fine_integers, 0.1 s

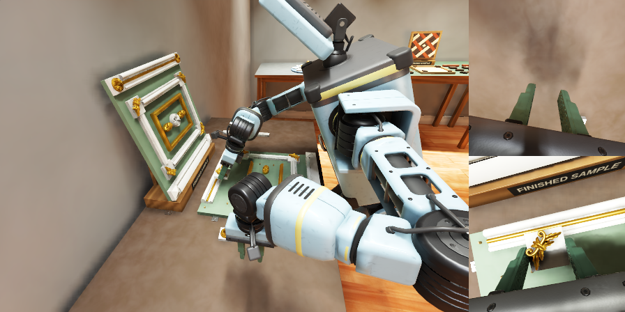R 466 105 84, 39 0 -92, 0 -100 0, 53. L 300 453 97, 0 0 -100, 100 -1 0, 34. Base. Camera 244 796 623, 20 -81 -54, -98 -21 -5
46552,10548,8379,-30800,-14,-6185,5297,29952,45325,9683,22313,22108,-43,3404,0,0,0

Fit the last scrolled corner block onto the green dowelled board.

46231,12606,8279,-30746,-35,-6219,4334,29971,45295,9748,22309,22100,-38,3404,4,-13,0
